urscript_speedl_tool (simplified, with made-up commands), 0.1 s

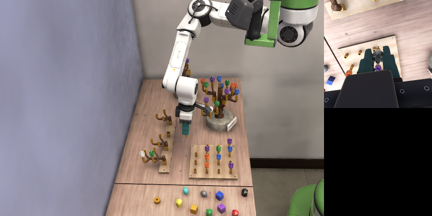R 7 1000 1161, -8 100 2, 18 -1 98, 20. Base. Camera 1149, -6 60 80, 100 10 0

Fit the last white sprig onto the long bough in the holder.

speedl(in_tool([0.212, -0.064, 0.016, 0.07, -0.03, -0.40]), a=5)
rq_move(255)
set_base([0.000, 0.000, 0.00])
